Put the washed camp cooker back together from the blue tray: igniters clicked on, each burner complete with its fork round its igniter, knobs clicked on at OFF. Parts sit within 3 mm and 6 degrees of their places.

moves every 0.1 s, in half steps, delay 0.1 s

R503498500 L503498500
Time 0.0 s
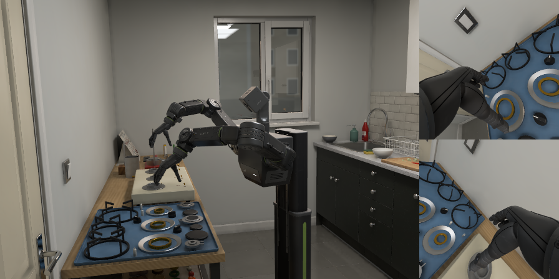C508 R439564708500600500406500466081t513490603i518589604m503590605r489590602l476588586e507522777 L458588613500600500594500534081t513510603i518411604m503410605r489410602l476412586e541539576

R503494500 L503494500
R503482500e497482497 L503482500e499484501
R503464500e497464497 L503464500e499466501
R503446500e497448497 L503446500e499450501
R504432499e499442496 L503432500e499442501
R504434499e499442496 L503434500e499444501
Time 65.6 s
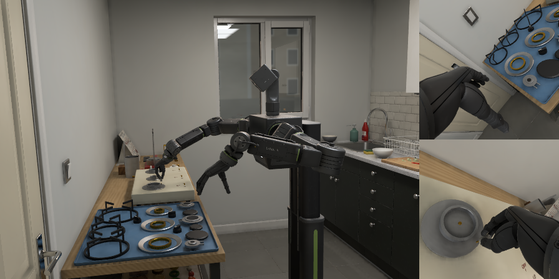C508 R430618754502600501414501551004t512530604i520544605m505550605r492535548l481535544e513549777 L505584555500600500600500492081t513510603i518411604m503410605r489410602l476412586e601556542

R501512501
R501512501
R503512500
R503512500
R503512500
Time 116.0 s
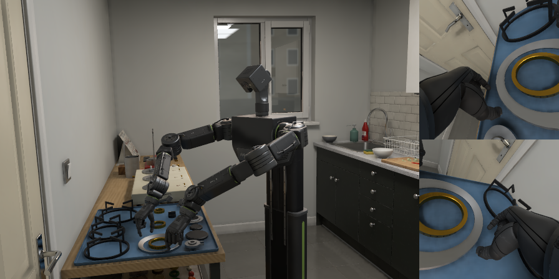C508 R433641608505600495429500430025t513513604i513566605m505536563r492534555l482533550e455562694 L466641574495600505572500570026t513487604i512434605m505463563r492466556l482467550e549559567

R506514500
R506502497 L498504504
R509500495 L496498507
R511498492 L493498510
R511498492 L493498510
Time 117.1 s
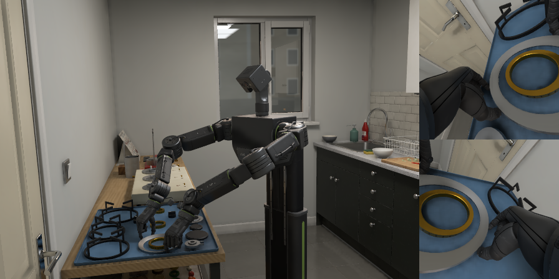C508 R435644606505600495429500430026t511513604i512566605m505536563r492534555l482533550e457564691 L465644575495600505571500570026t511487604i512434605m505463563r492466556l482467550e547562569

R504418502500500500500t503500501 L498418504
R501394504500502500500e487440518 L496396507t504499501e505438485
R497382506t504501500e487432521 L491382508500502500500i501501500e502430490
R490382513i501499500e488432522 L484382515t505499500
R483390517t505501500 L477390519
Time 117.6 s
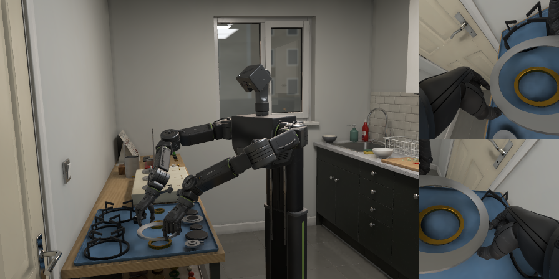C508 R434628607505600495428500431026t511513605i512566605m505536563r492534555l482533550e454555695 L464628575495600504571501570026t511487605i512434606m505463563r492466556l482467550e548552566

R475412524 L470412526i501501500
R470434526500500500500i501499500 L465434530501502501500t505499500
R471460525t505501500 L468462530i501502499
R478480521 L474482525t506499499
R488492511i501499500 L483492517
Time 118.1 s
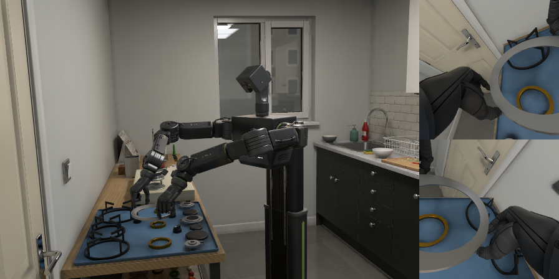C508 R428612611504600495428500431026t512513605i512566605m505536563r492534555l482533550e453546702 L458612580495600505572500569026t511487605i513434606m505463563r492466556l482467550e546544568

R497496506t505501500
Lt506499500
R504496499t506501499
hold
Ri502499500
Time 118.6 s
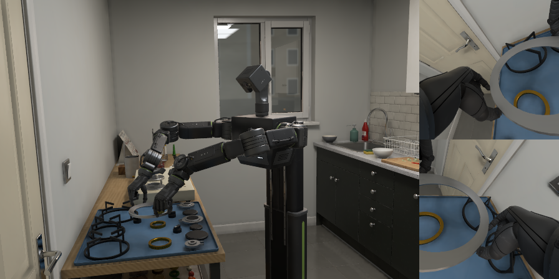C508 R426611613505600495428500431026t512513604i512566605m505536563r492534555l482533550e453546704 L456611581495600505572501569026t512488604i513435605m505463563r492466556l482467550e544544570

Lt507498501i501501501 B499497497
Ri501499500 B495490488
Rt506501501 B489479475
L498496516i500501500 B483468462
Lt507498500 B478459451
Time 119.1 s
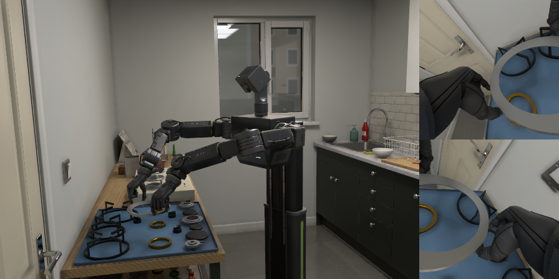C508 R422611625504600496425500434026t513513604i513566605m505536563r492534555l482533550e453546712 L450612591495600506576500565026t512488605i513434606m505463563r492466556l482467550e539544575

B473451442
B469446435
Ri500498500 L503496506500500500500 B467443432
Lt507497499 B467443430
L504496502 B468444432
